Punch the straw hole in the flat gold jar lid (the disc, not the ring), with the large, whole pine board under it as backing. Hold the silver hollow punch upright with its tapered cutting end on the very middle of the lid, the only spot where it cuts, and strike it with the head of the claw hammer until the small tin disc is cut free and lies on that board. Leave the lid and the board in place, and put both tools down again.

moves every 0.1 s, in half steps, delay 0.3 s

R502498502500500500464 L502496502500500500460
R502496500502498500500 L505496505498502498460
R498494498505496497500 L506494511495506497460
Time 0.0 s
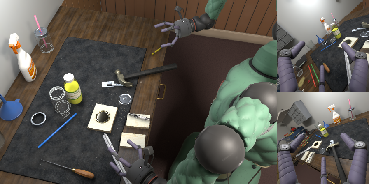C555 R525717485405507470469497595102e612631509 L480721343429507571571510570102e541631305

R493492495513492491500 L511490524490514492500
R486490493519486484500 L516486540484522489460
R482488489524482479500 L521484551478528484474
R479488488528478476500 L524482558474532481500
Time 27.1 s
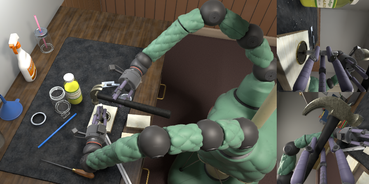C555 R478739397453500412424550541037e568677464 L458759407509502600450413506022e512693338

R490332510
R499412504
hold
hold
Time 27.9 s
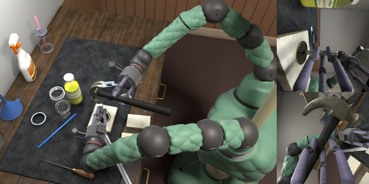C555 R477720398453501412424550541037e575666464 L458759407509502600450413506022e512693338

R531372524528500556500
R544324534540500576500
R544334534539500574500
R524474520513500526500
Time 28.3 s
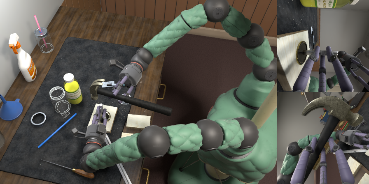C555 R479712399452500412419538544037e579662465 L458759407509502600450413506022e512693338

R500640500482500469500
R483764487459500427500
R476802482450500412500
R482768483456500421500
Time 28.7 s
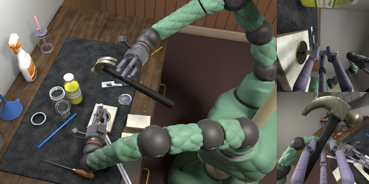C555 R483702403452501412413515547037e586656467 L458759407509502600451413507022e512693338

R496608493482500469500
R513446505513502512500
R529332511534502538500
R532220516546502568500
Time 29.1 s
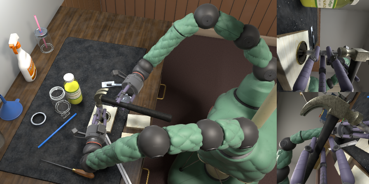C555 R479738401453494412423551538044e567679467 L458759407509502600450413506022e512694338

R531188520546502578500
R518358509521500533500
R499572496487500474500
R481738486461500430500
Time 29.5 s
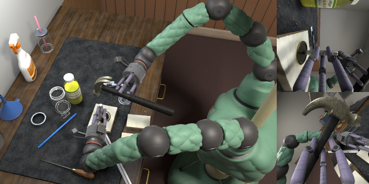C555 R483706403453500412413517547038e585658467 L458759407509502600451413506022e512693338

R474796483450500414500
R480766484456502423500e368672502
R496606493482502469500e441570502
R515448505513502514500
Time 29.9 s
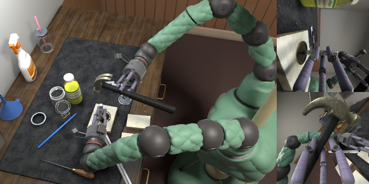C555 R481728401453501412420543543038e575669467 L458759407509502600450414506022e512693338

R528350509531502534500
R524330509528502537500
R514370507
R509446502
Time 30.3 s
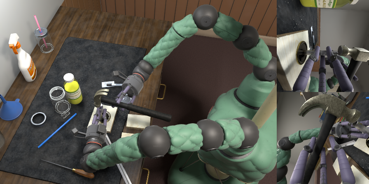C555 R481733401453499412420544542038e572672467 L458759407510502600450414506022e512693338

R502478502 L502500502
hold
hold
R514384520517500535500
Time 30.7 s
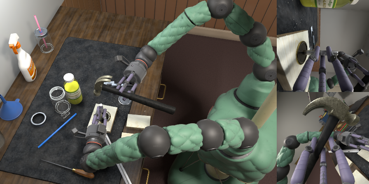C555 R482717402452500412417532545037e580663467 L458759407509502600450413506022e512693338

R522312530530500557500
R513398524515500532500
R498588500487500476500
R478746480461500428500
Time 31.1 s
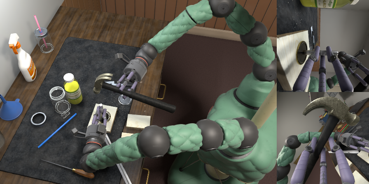C555 R483705404452500412413517547037e586657467 L458759407509502600450414506022e512693338

R469800476450500412500
R477768478456500421500
R496608493482500469500
R515452505515504511500
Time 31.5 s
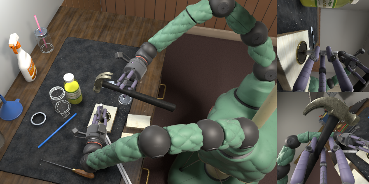C555 R481728403453501412420543543037e575669468 L458759407509502600450414506022e512693338

R531334514536504538500
R535224521546502568500
R534192528547502580500
R521362512521500534500
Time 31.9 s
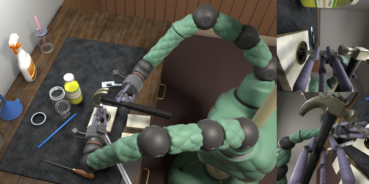C555 R481732402453498412420543542037e572673468 L458759407509502600450414506022e512693338

R498572492487500474500
R477738478461500428500
R471794475450500414500
R477766478456502423500
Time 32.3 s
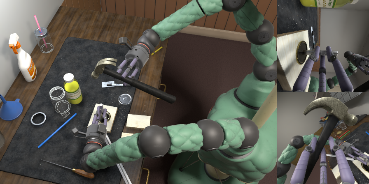C555 R484704405453501412413516547037e587657468 L458759407509502600451413507022e512693338

R496606493482502469500
R515450505512502510500
R529308514534500546500
R537208523548500574500
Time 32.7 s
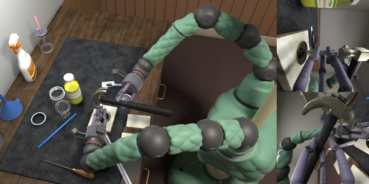C555 R479741402452496412425553539041e567680468 L458759407510502600450414507022e512694338

R534190528547500582500
R519362513519500535500e557434501
R496572493487500476500e454534503
R480738480460500433500
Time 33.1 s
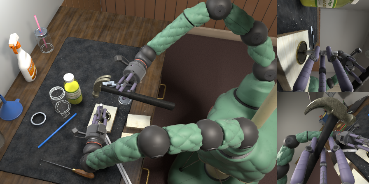C555 R483706405452500412413518547037e586659468 L458759407509502600451413506022e512693338

R471794475450500416500
R477764478456502423500
R496606491482502469500
R512424508511502522500
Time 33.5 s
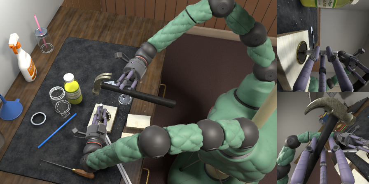C555 R481728403453500412420543542037e574669468 L458759407509502600450414506022e512694338

R520334518534504538500
R520318518529502543500
R517372513519502533500
hold
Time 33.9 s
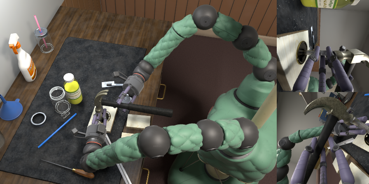C555 R481733402453499412421546541037e572672468 L458759407509502600450414506022e512693338

hold
hold
hold
R504436501521506514500
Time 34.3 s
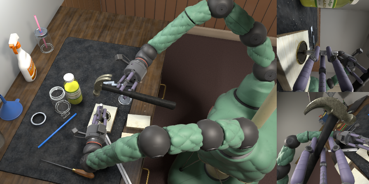C555 R482718404453501412417532545037e580663468 L458759407509502600450413506022e512693338

R506380501544512526500
R511326502561516539500
R513342502562516534500
R502480500530510496500
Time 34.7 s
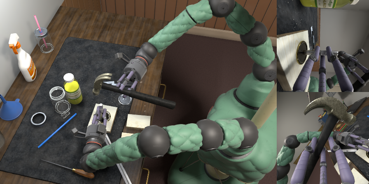C555 R482711404450506413416523550037e585658467 L458759407509502600450414506022e512693338

R491644496490504453500
R482764491462502424500
R480798490452500416500
R486770491456502421500
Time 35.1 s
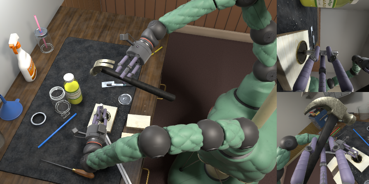C555 R483702403445524420419509558037e595650464 L458759407509502600451413506022e512693338

R499620496479502466500
R513468504509504506500
R526356507533506534500
R529242511545504562500
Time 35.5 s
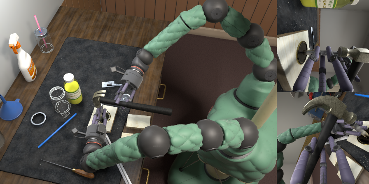C555 R479737402454520413427547549043e573670466 L458759407509503600450414507022e512694338

R526172515550502584500
R518316509528500545500
R504534499493500485500
R490716490467500435500
